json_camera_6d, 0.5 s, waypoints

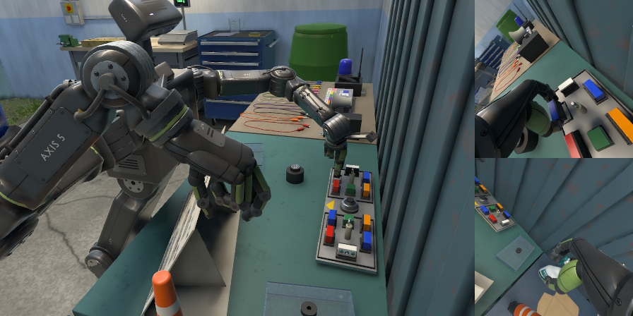R -12 70 455, 5 88 47, 100 -2 -7, 35, tips 15 22 124, 24 72 125, 7 72 125, -10 40 66, -22 39 60. L 350 36 1141, 5 88 47, -33 46 -82, 39, tips 14 -20 124, 24 -74 125, 6 -74 125, -10 -43 56, -22 -42 51. Base. Camera 660, -5 -88 -48
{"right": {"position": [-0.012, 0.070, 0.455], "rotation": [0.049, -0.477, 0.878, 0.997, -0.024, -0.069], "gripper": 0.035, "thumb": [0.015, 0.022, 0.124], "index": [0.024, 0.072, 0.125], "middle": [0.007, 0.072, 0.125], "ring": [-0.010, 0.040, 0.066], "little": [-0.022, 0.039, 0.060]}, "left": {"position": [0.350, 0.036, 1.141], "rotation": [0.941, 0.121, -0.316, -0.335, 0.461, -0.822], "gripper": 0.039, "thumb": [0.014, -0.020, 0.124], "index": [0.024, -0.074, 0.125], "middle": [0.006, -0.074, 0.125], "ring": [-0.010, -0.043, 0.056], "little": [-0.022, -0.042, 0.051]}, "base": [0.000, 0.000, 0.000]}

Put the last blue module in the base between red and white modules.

{"right": {"position": [-0.012, 0.070, 0.456], "rotation": [0.049, -0.476, 0.878, 0.997, -0.025, -0.069], "gripper": 0.036, "thumb": [0.015, 0.021, 0.124], "index": [0.024, 0.071, 0.125], "middle": [0.007, 0.072, 0.125], "ring": [-0.010, 0.041, 0.066], "little": [-0.021, 0.039, 0.060]}, "left": {"position": [0.351, 0.037, 1.142], "rotation": [0.942, 0.113, -0.316, -0.331, 0.465, -0.821], "gripper": 0.024, "thumb": [0.017, -0.041, 0.119], "index": [0.023, -0.063, 0.123], "middle": [0.006, -0.063, 0.122], "ring": [-0.011, -0.043, 0.056], "little": [-0.021, -0.041, 0.051]}, "base": [0.000, 0.000, 0.000]}
